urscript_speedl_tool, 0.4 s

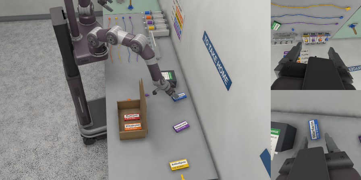R 272 1254 1088, 56 80 23, 39 -1 -92, 61. L -207 1051 1905, 64 73 23, -8 -23 97, 94. Base. Camera 2186, 0 75 66, 100 0 0

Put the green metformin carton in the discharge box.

speedl(in_tool([0.021, -0.010, 0.127, 0.00, 0.00, 0.00]), a=5) # right
rq_move(95) # right
speedl(in_tool([0.000, 0.000, 0.001, 0.00, 0.00, 0.00]), a=5) # left
rq_move(0) # left
set_base([0.000, 0.000, 0.000])
